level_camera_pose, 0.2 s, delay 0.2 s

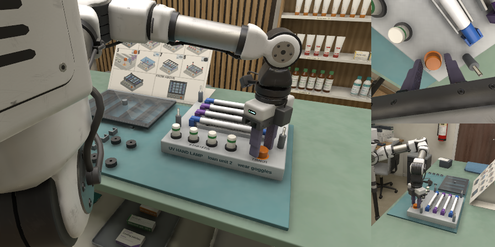R 177 323 481, 0 100 0, 79 0 62, 42. Base. Camera 394, 0 48 88, 100 -1 0
R544581370500600500579500562042 B500500500

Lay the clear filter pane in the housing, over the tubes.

R542568372500600499578500563042
